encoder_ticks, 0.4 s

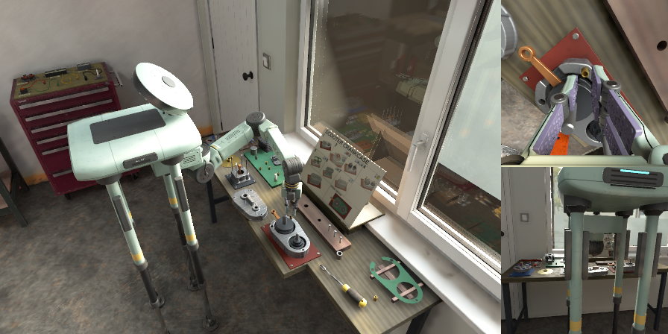R joints -17 105 86 116 75 86 -151, 545 -291 100, 0 0 -100, 79 -61 0, 17. Torso joints 590. Base. Camera -76 -1260 1209, 33 73 -60, 90 -44 -4
1849,3248,3029,3372,2897,3031,324,17,590,0,0,2048

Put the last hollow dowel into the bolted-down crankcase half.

1841,3274,2952,3298,2843,3110,475,17,590,0,0,2048
